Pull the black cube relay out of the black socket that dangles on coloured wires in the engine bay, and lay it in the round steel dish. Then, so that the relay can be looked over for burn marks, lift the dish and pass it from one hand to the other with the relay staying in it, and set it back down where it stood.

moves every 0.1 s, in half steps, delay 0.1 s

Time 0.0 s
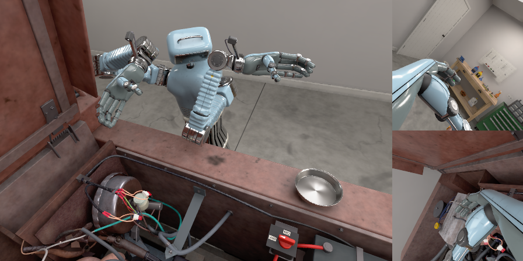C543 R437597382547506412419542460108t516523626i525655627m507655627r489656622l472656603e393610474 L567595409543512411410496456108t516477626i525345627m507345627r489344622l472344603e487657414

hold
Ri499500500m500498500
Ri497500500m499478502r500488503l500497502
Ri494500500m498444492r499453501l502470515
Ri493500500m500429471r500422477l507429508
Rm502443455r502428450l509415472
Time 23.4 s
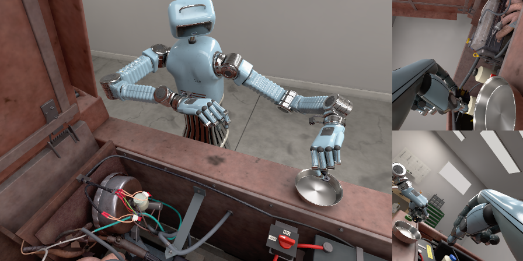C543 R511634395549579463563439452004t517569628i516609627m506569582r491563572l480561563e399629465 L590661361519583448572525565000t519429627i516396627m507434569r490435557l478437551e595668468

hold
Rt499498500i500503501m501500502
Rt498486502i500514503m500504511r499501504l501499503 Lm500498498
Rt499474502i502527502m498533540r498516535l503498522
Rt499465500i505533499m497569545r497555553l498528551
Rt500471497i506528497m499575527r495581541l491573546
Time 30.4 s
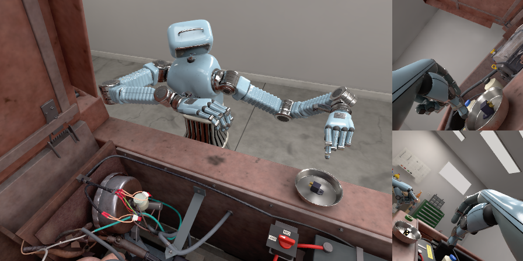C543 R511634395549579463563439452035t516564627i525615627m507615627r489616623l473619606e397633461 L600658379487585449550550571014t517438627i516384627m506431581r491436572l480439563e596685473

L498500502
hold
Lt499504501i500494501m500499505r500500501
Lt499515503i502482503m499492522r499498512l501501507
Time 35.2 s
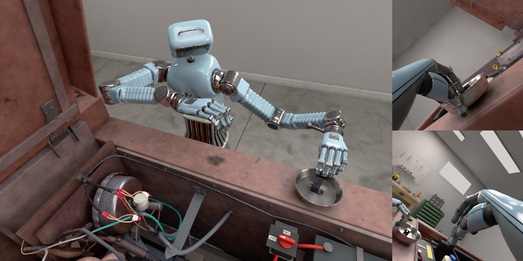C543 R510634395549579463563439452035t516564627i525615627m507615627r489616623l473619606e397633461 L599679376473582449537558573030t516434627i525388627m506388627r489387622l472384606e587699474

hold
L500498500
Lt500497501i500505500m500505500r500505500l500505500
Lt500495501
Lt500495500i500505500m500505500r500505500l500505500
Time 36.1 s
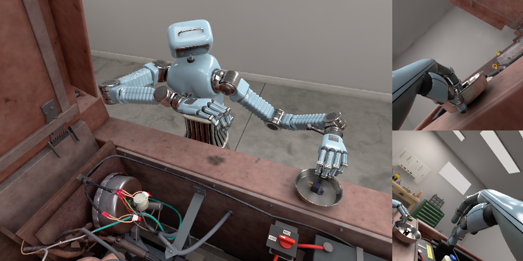C543 R510634395549579463563439452035t516564627i525615627m507615627r489616623l473619606e397633461 L598680375474582449538558573014t517427627i525396627m506396627r489394622l472393606e587700474

Lt499499499i500505500m500505500l500505500
L500500502t499495499i500505500m500505500l500505500
Li500499500m500499500l501506500
Li500499500m500499500
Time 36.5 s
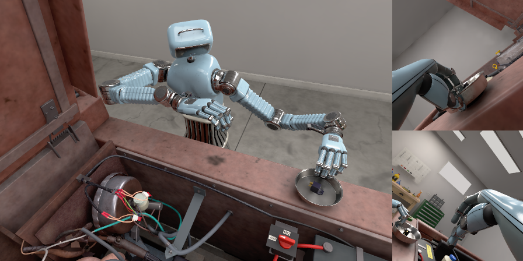C543 R510634395549579463563439452035t516564627i525615627m507615627r489616623l473619606e397633461 L598680375474582449537558573006t516424626i525401628m506402627r489392622l472399606e587700474

Lt500503500
hold
Lt500498500
hold
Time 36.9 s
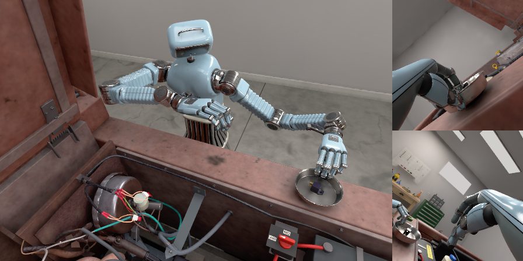C543 R511634395549579463563439452035t516564627i525615627m507615627r489616623l473619606e397633461 L599680376474582449537557573007t516423626i525400628m506400627r489392622l473403607e587700474

hold
hold
Lt501497499i499502499m500501499
Lt501490496i499508498m500504499r500502500
Lt502481492i498513496m500507498r500503499
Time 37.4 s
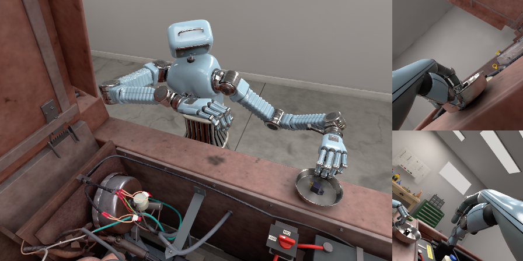C543 R511634395549579463563439452035t516564627i525615627m507615627r489616623l473619606e397633461 L599680376474582449537557573002t516419626i525400627m506400627r489392622l473403607e587700474

Lt503477488i497516494m500509497r500504499
R502500500 L500494502r500504499
R517502495498498498500 L500478502493500503500i498516494
R537502489498496498500 L499462504487500506500
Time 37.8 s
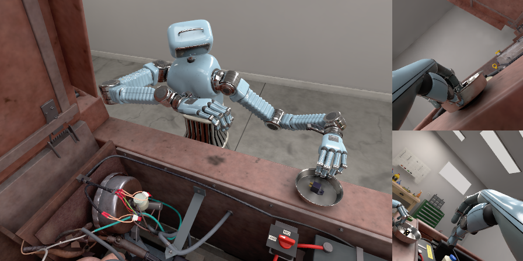C543 R511634395549579463563439452035t516564627i525615627m507615627r489616623l473619606e397633460 L599680376474582449537557573000t516415624i523402627m507402627r489393622l473403607e587700474

R550504485498494498500 L497452506484502507500
R554504484498494498500 L492446509484504509500r500505499
R554504482498494498500 L481444513486510510500
R554504482496494497500 L470444517486514508500
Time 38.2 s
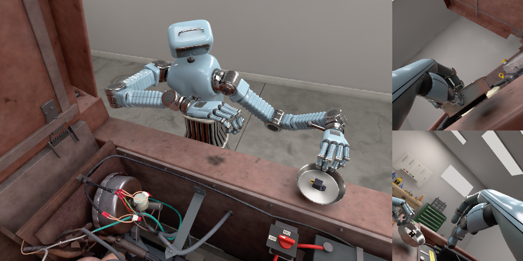C543 R521635392552578464564437455035t516564627i525615627m507615627r489616623l473619606e405634455 L598671376469575442535566566000t517414624i526401628m507402627r489393623l473403607e586700472

R554504482497494495500 L464448520488518508500
R554504484497494495500 L457452523491520506500
R554504482499494496500 L453454522491522506500
R552504483498494498500 L453454522491522506500
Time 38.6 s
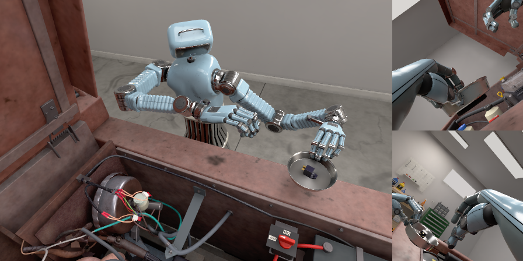C543 R533636387555576465564435460035t516564627i525615627m507615627r489616623l473619606e417635450 L590660380458569441540572556000t517414624i526401628m507402627r489393623l473403607e586699469

R543504486498496498500 L460462517493520505500
R534502490496496497500 L471472513495514503500t502481490i496518493
R520500493 L484484509497508504500
hold
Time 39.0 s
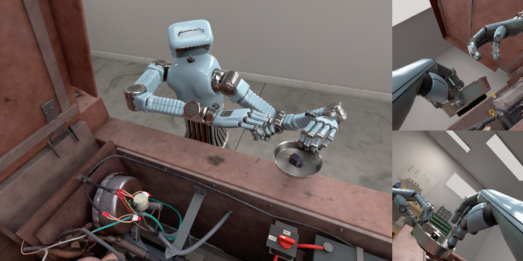C543 R543637384558575467565433463035t516564627i525615627m507615627r489616623l473619606e427634448 L581652384448565445545576547000t517414624i526401628m507402627r489393623l473403607e586697466

hold
hold
R507520495500500498500
R518538489501500496500 L500496502498500502500
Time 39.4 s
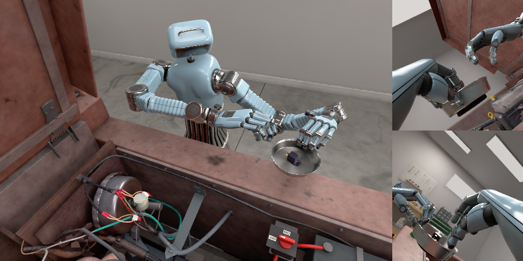C543 R544637384558574467565433464035t516564627i525615627m507615627r489616623l473619606e428634448 L580651384447565445545576547000t517414624i526401628m507402627r489393623l473403607e586697466

R525546486501500496500
R523542488
R518534491500500498500
R516528491
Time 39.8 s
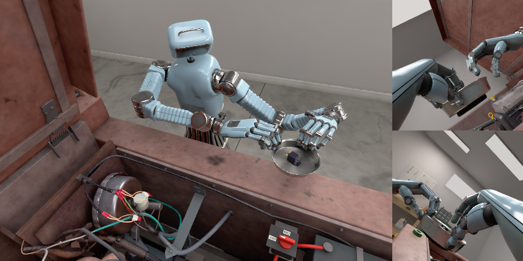C543 R549646381560573467563432463035t516564627i525615627m507615627r489616623l473619606e433643447 L580651384447564445545577546000t517414624i526401628m507402627r489393623l473403607e586697466

R516524493
R515520495
R507512495
hold
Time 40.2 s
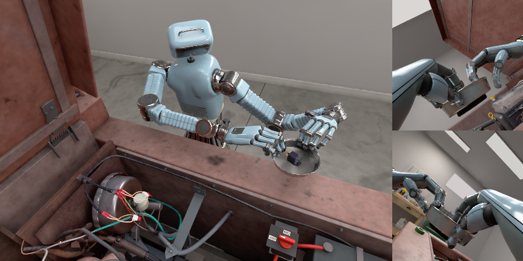C543 R553651379560573467563432463035t516564627i525615627m507615627r489616623l473619606e438647446 L580651384447564445545577546000t517414624i526401628m507402627r489393623l473403607e586697466

R498498502
Rt500505499i500495500m500495500r500495500l500495500
hold
Rt500505501i500495500m500495500r500495500l500495500
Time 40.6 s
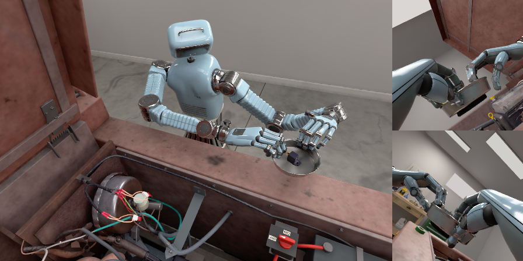C543 R553652379560573467563432463030t516566626i525612627m507612627r489613623l473616606e439647446 L580651384447564445545577546000t517414624i526401628m507402627r489393623l473403607e586697466

Rt500504500i500495500m500495500r500495500l500495500 Lt502482491i496518492r500506498
Rt500504500i500495500m500495500r500495500l500495500
Rt500504499i500496500m500495500r500495500l500495500
Ri500496500m500495500r500495500l500495500
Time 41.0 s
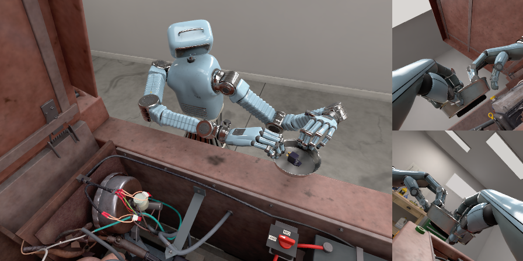C543 R553652379560573467563432463018t516572626i525606627m507606627r489607623l472610606e439647446 L580651384447564445545577546000t517415624i525401628m507402627r489394623l473403607e586697466

Ri500496500m500495500r500495500l500495500
Ri500496500m500495500r500501500l500495500
Rt499505499i500496500m500495500l500495500
Rt500504500i500496500m500495500l500495500
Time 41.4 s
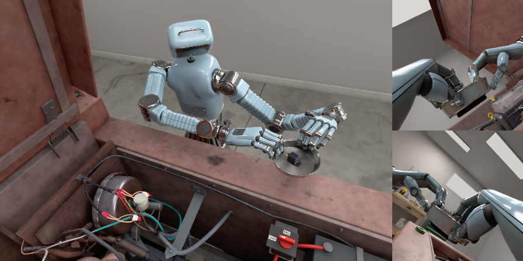C543 R553652379560573467563432463009t517575626i525601627m507600627r489605623l472603606e439647446 L580651384447564445545576546000t516415624i525401628m507402627r489394623l473403607e586697466

Rt500504500i500496500m500495500l500495500
Rt500498501i500496500m500501500l500496500
Rt500492502i500496501
Rt500498501i500499500m500497499r500499499l500497500
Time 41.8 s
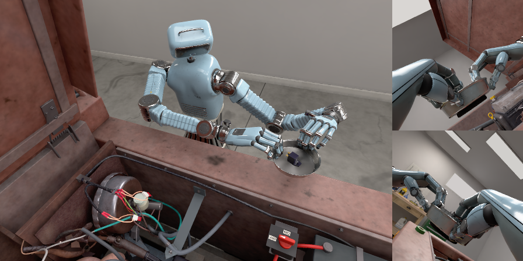C543 R553652378560573467563432463004t516577627i525596627m507598628r489606623l472597606e439647446 L580651384447564445545576546000t516415624i525401628m507402627r489394623l473403607e586697466

Rt501510496i499493497m499493498r500497499
Rt502522491i498488494m499490497r500496499
Rt502520491i497487495m499491497r500496499
Rt502514493i498490496l500499500
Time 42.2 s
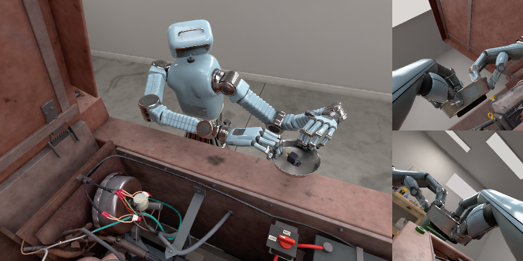C543 R553652378560573467563432463000t516580626i525594626m506595627r489603622l472595606e439647446 L580651384447564445545576546000t516415624i525401628m507402627r489394623l473403607e586697466

Rt502510493i498491497m500493498r500497500
Rt502512491i499490496m500492497
Rt502515490i498489496m500491497r500497500
Ri498488495r500496499
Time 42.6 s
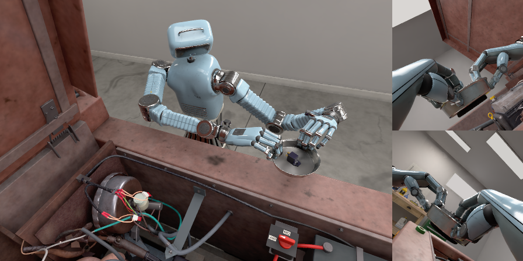C543 R553652379560573467563432463000t516580624i525593626m506594627r489602622l472594606e439647446 L580651384447564445545576546000t516415624i525401628m507402627r489393623l473403607e586697466

Rt502516492i497487495m500490496l501499500 L500498502t502487494i498514494m499506497r500504498
Lt501495498i499505498m500502499r500501499
Lt500501500i500499500m500499500r500499500l500499500
Rt503517492 Lt500503500i500497500m500497500r500497500l500496500
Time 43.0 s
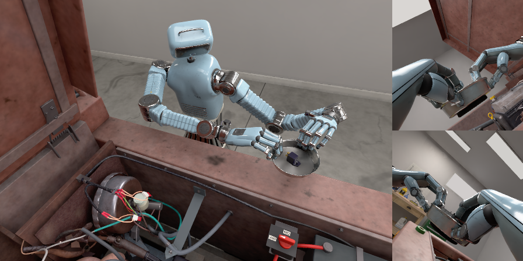C543 R553652379560573467563432463000t516580623i523592626m508594627r489601622l473593606e439647446 L580651384447564445545577546000t517416625i525400628m507402627r489393623l473403607e586697466

L500498502500500500500t499508501i500495499m500495499r500495500l500494500
Lt499512503i500487499m500488499r500487499l500486501
Lt500514501i500487499m500487500r500491499l500487500
Rt502516492i498484493m498490496r500497499 Lt501508500i500494499m499492500r500499499l500489499
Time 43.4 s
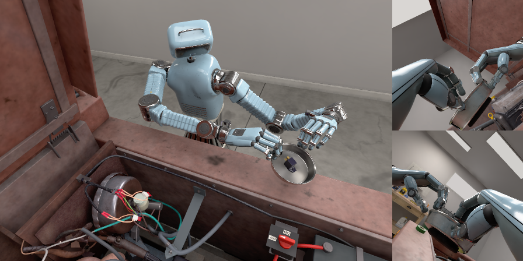C543 R553652378560573468563432463000t516580624i524594628m508594627r489600622l473593606e439647446 L580651384447564445545577546019t516426627i525390628m507392627r489382623l473392607e586697466

Lt500505500r500506500
Lt500503500i500502500m499501500
Ri494488494m498490495 Lm500501500
hold
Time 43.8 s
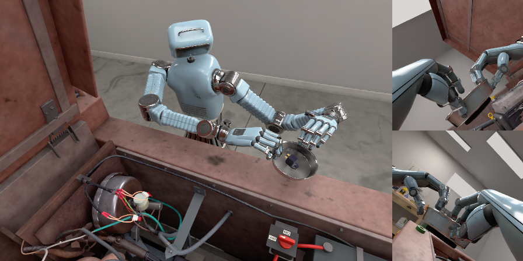C543 R553652379560573468563432463000t517578624i528591628m507593628r489602623l473593606e439647446 L580651384447564445545577546031t516435628i525387627m506387627r489386622l473385606e586697466

R498496502498500498500 L502496502
R499498504495500493500t502516492m500491495 L508480512
R497500504490500488500t501512495i496490495m500492496 L518462522t500506501i500494500m500494500r500494500l500494500
R497500504488500486500t501510495i496491495m499493496r499497499 L531452522503498496500t500518501i500482500m500482500r500483500l500482500
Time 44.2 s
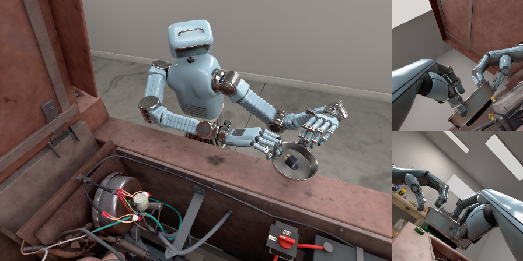C543 R553652379562571466561430464000t517579624i527592628m507593628r489601622l473593606e439649446 L581648385447564445545577546030t516434626i525388627m507387627r489387622l473384606e587696466

R497498504490500486500 L539452517508496491500t500517501r500483500
R498498502 L546462504515494486500l500490499
L547476490520492481500t500505500
L539486487517492483500m500499500l500499500
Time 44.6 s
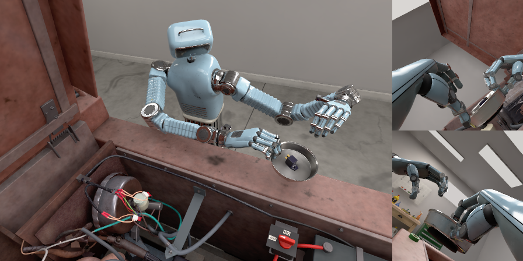C543 R553652379566565462556424468000t517579624i525593628m506593628r488600622l473593606e439659447 L591640388453572449548569554065t516451628i525370627m507370627r489369623l472367606e595685467

L527492489512494488500
Rt501509496r500497499 L513496494507496493500
hold
hold
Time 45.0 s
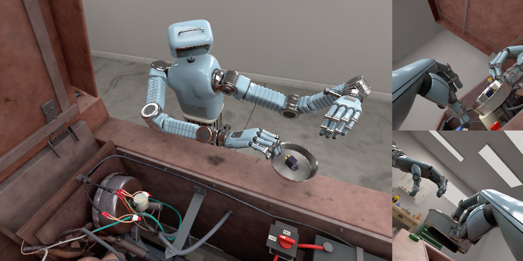C543 R553652379566565463556424468000t517578624i525593628m506593627r488600622l473593606e439659447 L596639386461580454551560561067t516453628i525370627m507370627r489369623l472366606e599674467

hold
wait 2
R497494504
hold
Rt500509497i497489494m500493496
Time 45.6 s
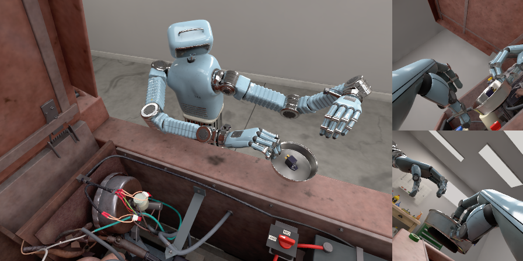C543 R553652379566565463556424468000t517578624i525593628m506592627r488599622l473593606e439659447 L596639386461580454551560561067t516453628i525370627m507370627r489369623l472366606e599674467

R500498502
hold
R502500502 Lt500506500i500494500m500494500r500494500l500494500
R511514504500504500500 Lt500515500i500482500m500482500r500483500l500483500
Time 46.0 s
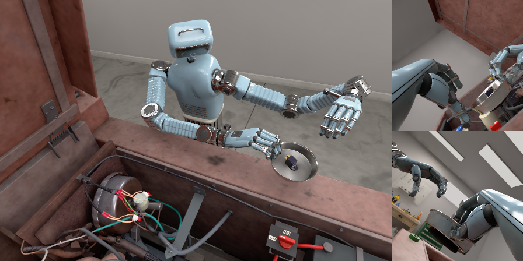C543 R553652379566565463556424468000t517578625i524593628m506592627r488599622l473593606e439659447 L596639386461580454551560561067t516453628i525370627m507369627r489368623l472366606e599674467

R524532504502508502500 Lt500521499i500481500m500477500r500477500l499478495
R534544504501510504500 Li500485500
R536548503501510504500 Lt500512499i500491500l501498499
R533544500501506504500t500510495i498488493m500493495r500497499 Lt500506499l501501501
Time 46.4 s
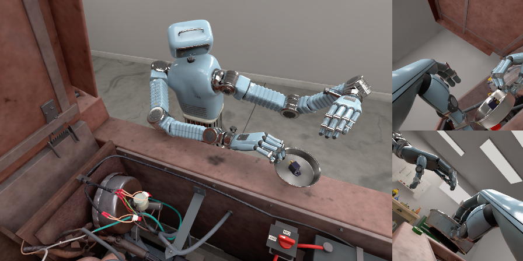C543 R559660379562568460557426463000t517578625i524593628m506592627r488599622l473593606e445667449 L596639386461580454551560561108t516474627i525348628m507346627r488345623l471342601e599674467

R525538497501504504500t500511495i498487493m500492495
R520534493501502504500m499492495
R518534493504500503500r501497498 Lt500499500
R513528494504500503500t500512495i498487493
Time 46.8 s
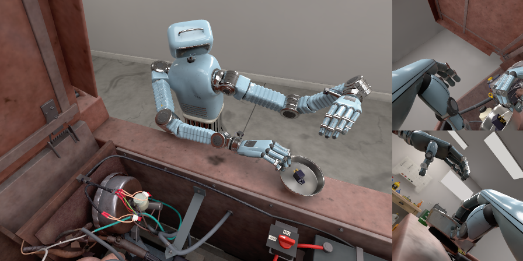C543 R564669378558571460559429460000t516578625i524593627m507592627r488598622l473593606e453671451 L597639386461580454551560561108t516478626i525344628m507345627r488344623l472344603e599674467

R509524496501500504500i498486493r500497499
R503518496501500504500m500492495r500498499
R502516500503500505500 Lt500501500
R502516500504500503500
